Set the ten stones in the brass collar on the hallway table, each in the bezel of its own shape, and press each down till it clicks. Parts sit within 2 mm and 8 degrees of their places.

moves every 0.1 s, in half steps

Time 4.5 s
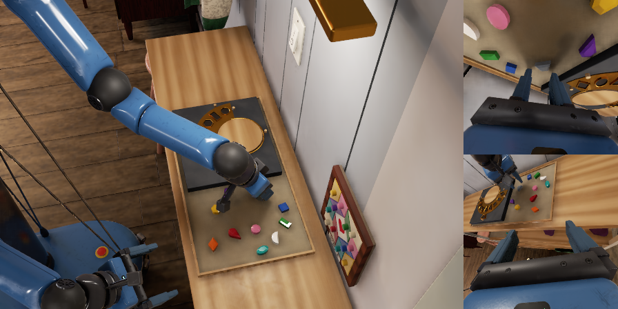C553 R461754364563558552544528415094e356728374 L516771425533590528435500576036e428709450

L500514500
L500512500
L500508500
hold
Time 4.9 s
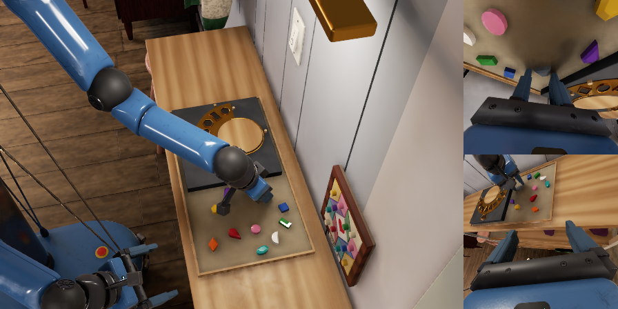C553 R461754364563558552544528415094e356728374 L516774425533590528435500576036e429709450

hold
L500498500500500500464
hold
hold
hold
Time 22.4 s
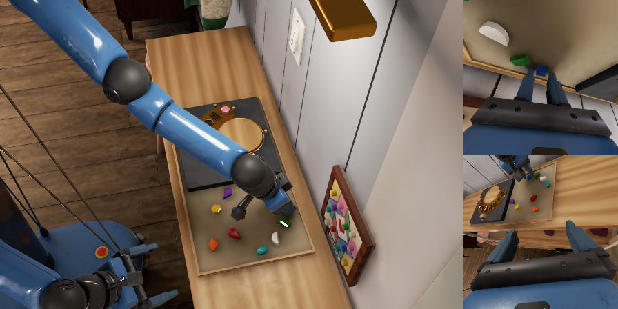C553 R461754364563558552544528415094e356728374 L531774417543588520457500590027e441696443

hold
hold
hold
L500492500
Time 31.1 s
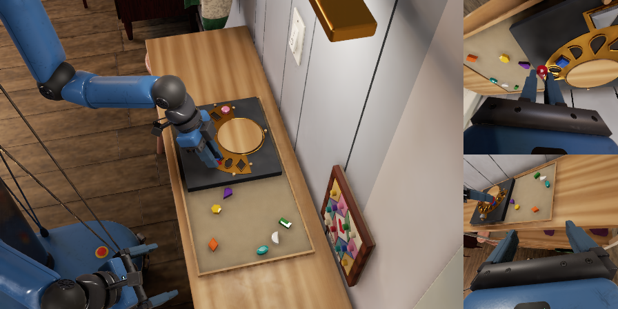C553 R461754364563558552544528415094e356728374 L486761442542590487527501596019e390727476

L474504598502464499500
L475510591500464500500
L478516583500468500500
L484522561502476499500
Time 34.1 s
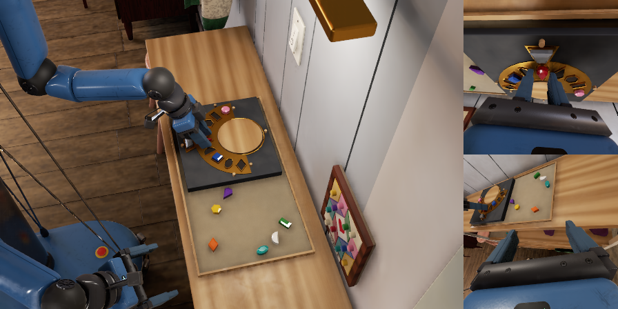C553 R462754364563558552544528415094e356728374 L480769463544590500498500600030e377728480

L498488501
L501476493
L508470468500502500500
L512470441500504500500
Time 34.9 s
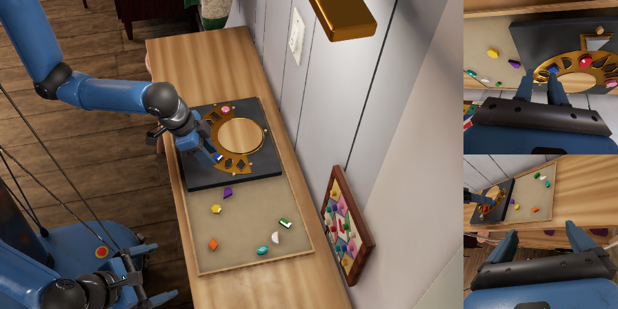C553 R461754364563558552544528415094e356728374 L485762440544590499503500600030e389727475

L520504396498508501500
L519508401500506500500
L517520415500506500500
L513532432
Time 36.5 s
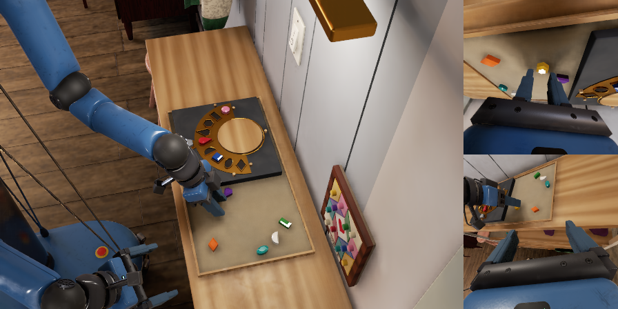C553 R461754364563558552544528415094e356728374 L490773414544590496509500600030e401724464

hold
L498504501
hold
hold
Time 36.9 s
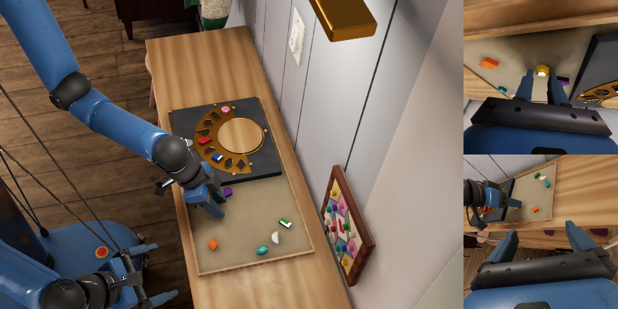C553 R461754364563558552544528415094e356728374 L490774414544590496509500600030e401724464

L500498500500500500470
hold
hold
hold
hold
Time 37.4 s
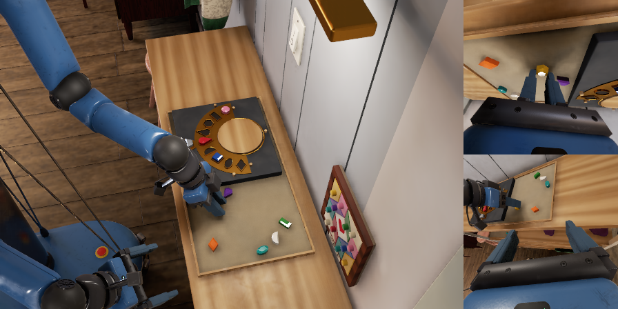C553 R461754364563558552544528415094e356728374 L490774414544590496509500600020e401724464

hold
L500498500
L500490500
L500476504
L498458516500498500500
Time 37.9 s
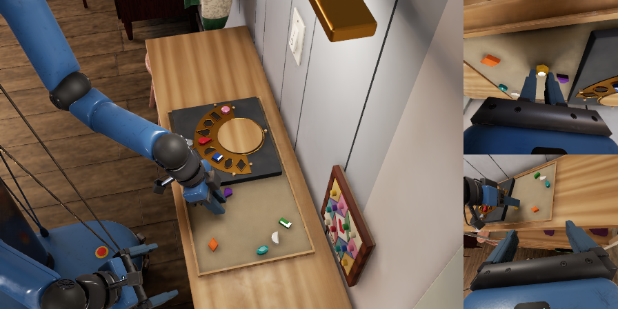C553 R461754364563558552544528415094e356728374 L490772414544590496509500600020e401724464

L496448532
L495456561500496500500
L492468586500494500500
L491480597500492500500
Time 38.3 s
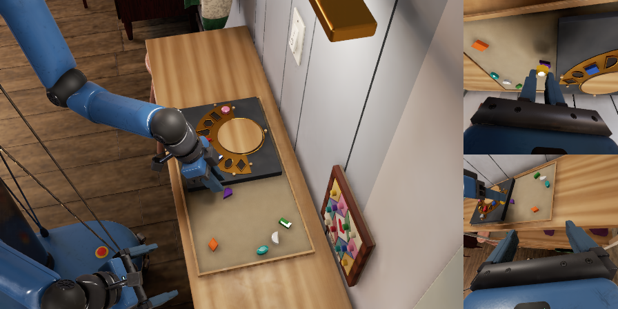C553 R461754363563558552544528415094e356728374 L489762426544590497507501600020e397726470

L490490600500492500500
L491496599500492500500
L491498599502494499500
L491498599502494499500
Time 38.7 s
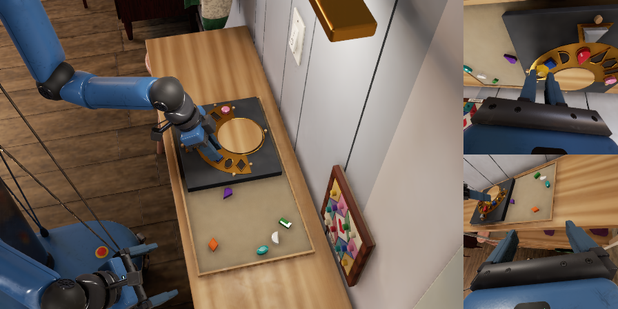C553 R461754364563558552544528415094e356728374 L487761448544590499502501600020e388727476

L491500599500492500500
L491504599500492500500
L491508597502492499500
L492514586502494499500
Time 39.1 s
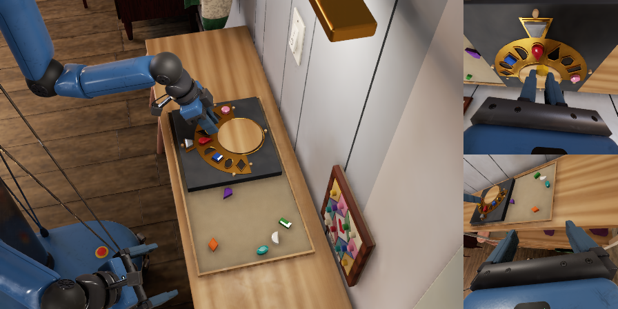C553 R461754364563558552544528415094e356728374 L485762470544590501496501600020e381728479

L492520570502496499500
L495522541
L497522514500498500500
L499514503
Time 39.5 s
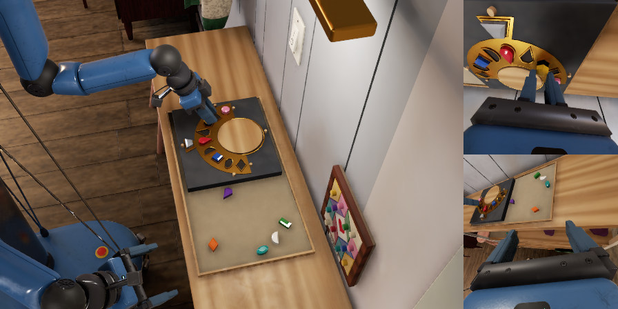C553 R461754364563558552544528415094e356728374 L483766480544590502494501600020e379728479

L500504500
hold
hold
L500504500501500502500
L502508499
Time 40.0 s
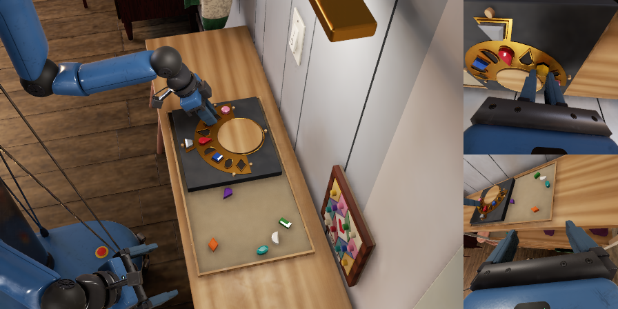C553 R461754364563558552544528415094e356728374 L483767480544590502494501600020e379728479

L502508499
L500510500
L500516500
L500524500
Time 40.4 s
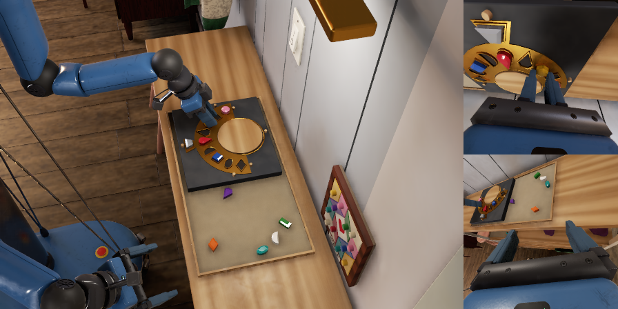C553 R461754364563558552544528415094e356728374 L483769480544590503494500600020e379728479

L502526499
hold
L502516499
L500506500
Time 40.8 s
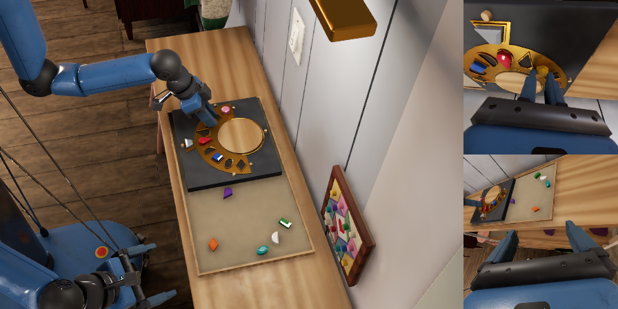C553 R461754363564557552544528415094e356728374 L483769480545589503494500600020e379728479

L500504500
hold
hold
L502504499501500502518
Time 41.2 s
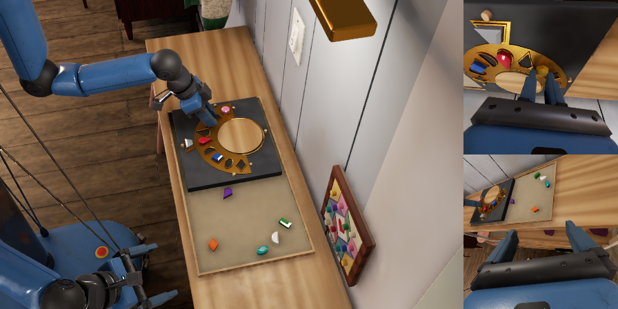C553 R461754364563558552544528415094e356728374 L483769480544590503494500600020e378728479

hold
hold
hold
hold
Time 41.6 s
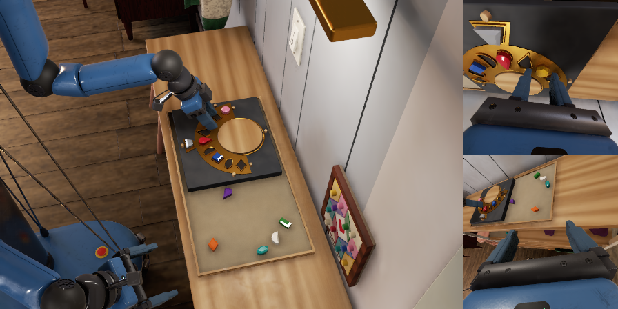C553 R461754364563558552544528415094e356728374 L484769480544590503494500600038e379728479

hold
L500498500
L500488500
L504478494
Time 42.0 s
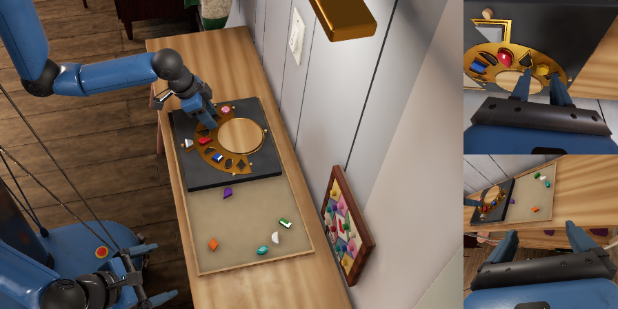C553 R461754364563558552544528415094e356728374 L484768480544590503494500600038e379728479

L516474470499502498500
L526474444500504500500
L536478424500506500500
L542488413499508498500
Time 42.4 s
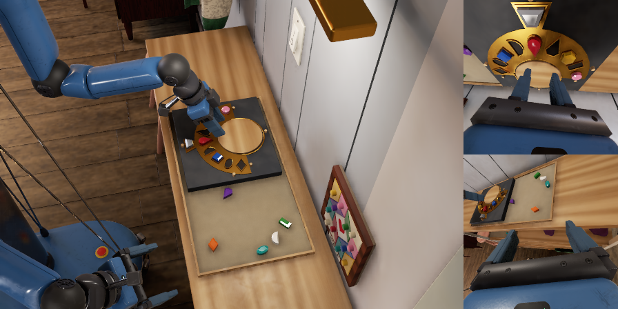C553 R461754364563558552544528415094e356728374 L490763466544590501497500600038e386728478

L547494409499508498500
L546494407499508498500
L544494408499508498500
L543496406499508498500
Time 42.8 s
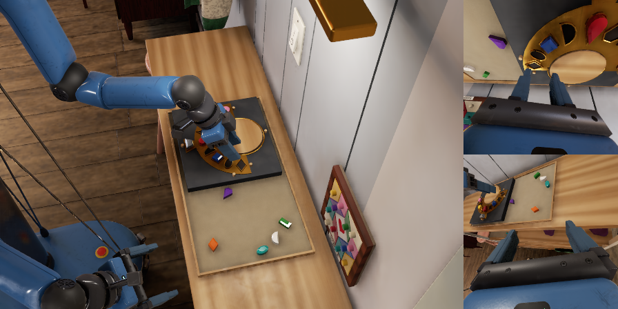C553 R461754364563558552544528415094e356728374 L501762446545589499503500600038e398726473

L543498406499508498500
L544498408497508499500
L544500408497508499500
L544500408499508498500
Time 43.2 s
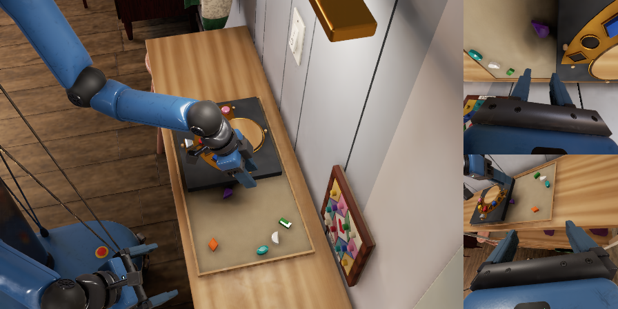C553 R461754364563558552544528415094e356728374 L509762428546589496508500600038e411722465

L544502408499508498500
L544502408500508500500
L544506408500508500500
L545508410499508498500
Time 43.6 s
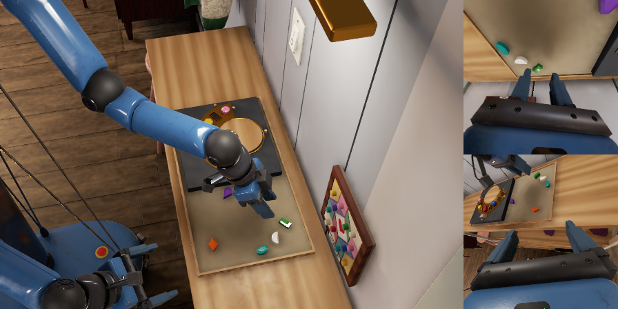C553 R461754364563558552544528415094e356728374 L519763408546589494514500599038e424713453

L539518423499508498500
L529528440497506499500
L516530465
L504524488
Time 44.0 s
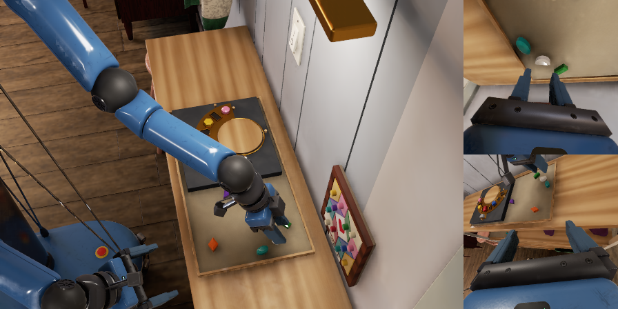C553 R462754363563558552544528415094e356728374 L526769394546588491518500598038e434702443

L500514500
hold
hold
hold
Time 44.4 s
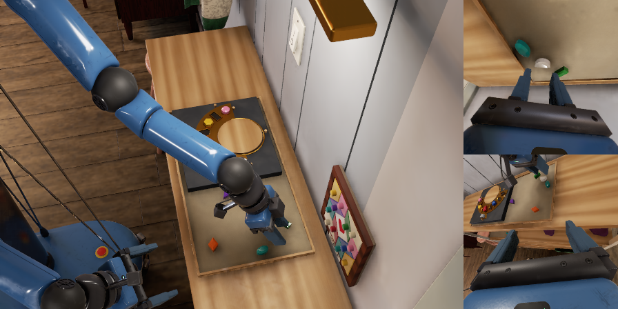C553 R461754364563558552544528415094e356728374 L526770394546588491518501598038e434702443

L501508502502500499500
L501516502
L500516500
L500514500
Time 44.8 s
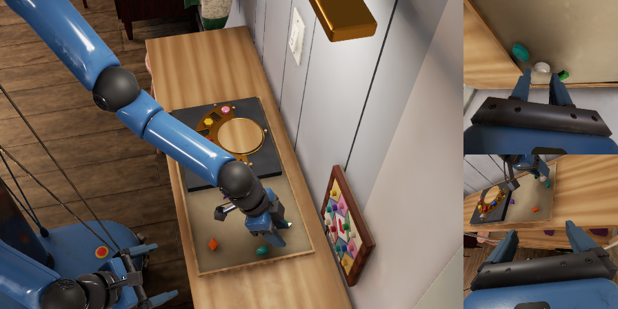C553 R461754364563558552544528415094e356728374 L526773394547588492518500598038e435701443

hold
hold
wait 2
L498500501500500500462
hold
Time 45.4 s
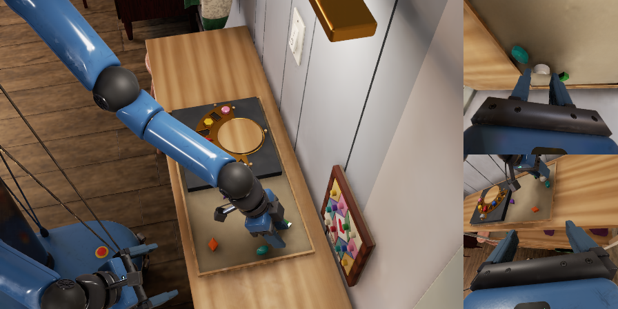C553 R461754364563558552544528415094e356728374 L526774394547588492518500598038e435701442

L500500500
hold
hold
hold
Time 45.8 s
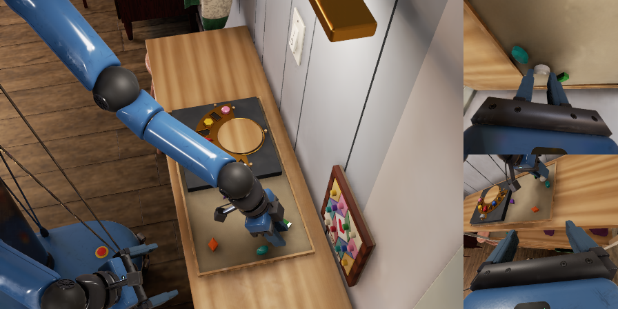C553 R461754364563558552544528415094e356728374 L526774394547588492518500598029e435701442

L500494500
L500482500
L493466509500504500500
L484450524500512500500
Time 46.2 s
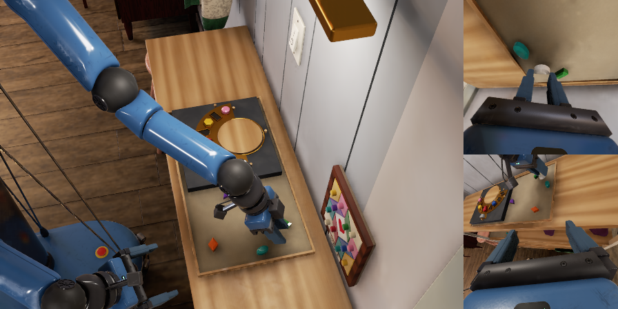C553 R462754363563558552544528415094e356728374 L526770395547588491519500598029e433703444

L470450543500522500500
L456464560500530500500
L448478572500534500500
L446488574500536500500
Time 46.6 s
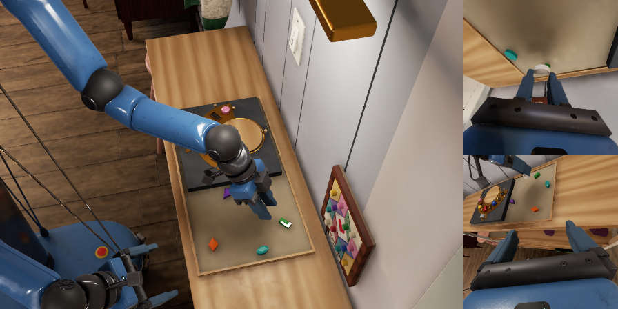C553 R461754364563558552544528415094e356728374 L519762405544588483536500593029e422715456

L448494574500536500500
L448496572500538500500
L448498572500538500500
L448500574500536500500
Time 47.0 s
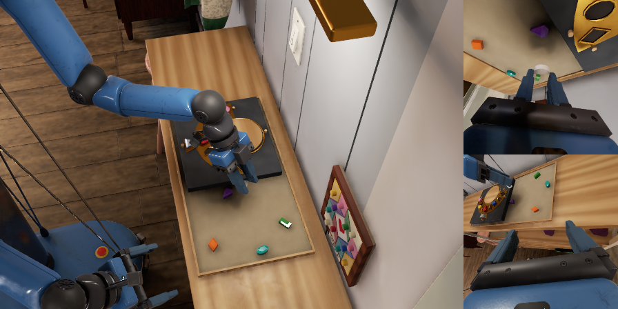C553 R461754364563558552544528415094e356728374 L505760423537588470563500578029e410723468

L448502574501536502500
L448502572501536502500
L448504572500536500500
L448506572500536500500
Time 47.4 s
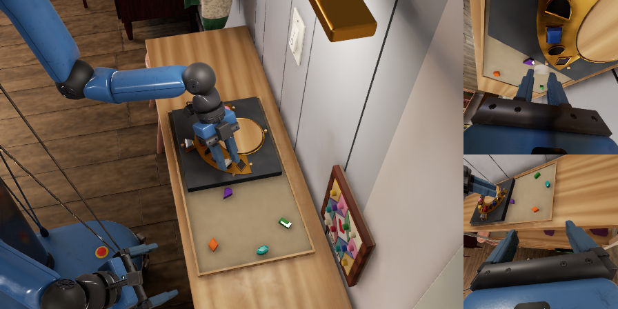C553 R461754364563558552544528415094e356728374 L494761439528588461582500558029e400726475

L450508568500534500500
L454514562500532500500
L467520546501524502500
L484524524501512502500
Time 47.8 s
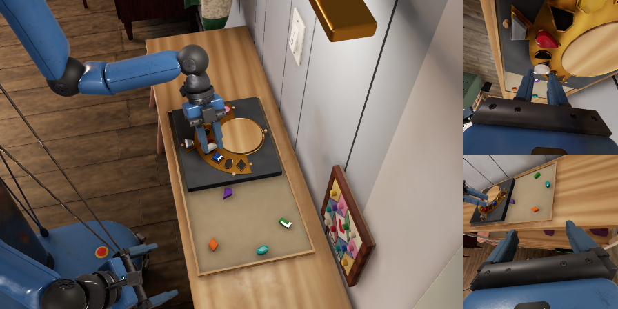C553 R461754364563558552544528415094e356728374 L485763451519588456592500539029e395727479

L495520509
hold
L500502500
hold
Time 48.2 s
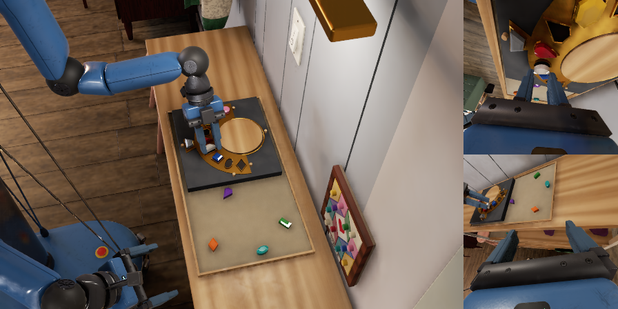C553 R461754364563558552544528415094e356728374 L484766453517588455593500536029e394727479

hold
L500504500502500499500
L501508502
L499510503
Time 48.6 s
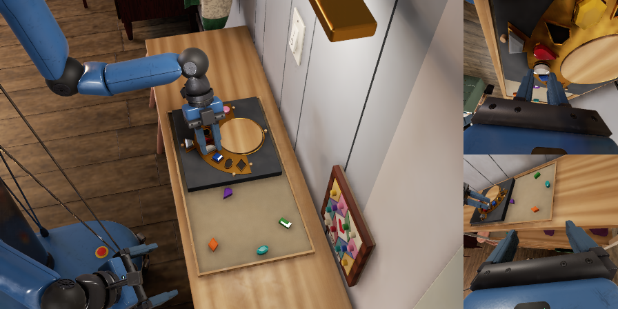C553 R461754364563558552544528415094e356728374 L484768453517588456593500536029e394727479

L498510501
L499516498
L500520500
L500524500
